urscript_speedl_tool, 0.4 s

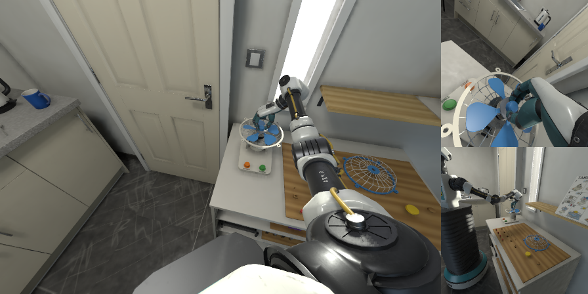R 210 521 601, 0 100 0, -99 0 16, 20, tips 15 29 124, 24 63 125, 6 64 125, -10 40 63, -21 40 56. Base. Head -26 47. Camera 705, 0 74 67, 100 0 0

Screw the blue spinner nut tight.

speedl(in_tool([0.001, 0.000, 0.003, 0.01, 0.01, 1.29]), a=5)
rq_move(243)
set_thumb([0.001, 0.007, -0.002])
set_index([0.000, -0.002, -0.001])
set_middle([0.000, -0.002, -0.002])
set_ring([0.000, 0.000, -0.007])
set_little([-0.001, 0.000, -0.004])
set_base([0.000, 0.000, 0.000])
set_head([0.00, 0.00])
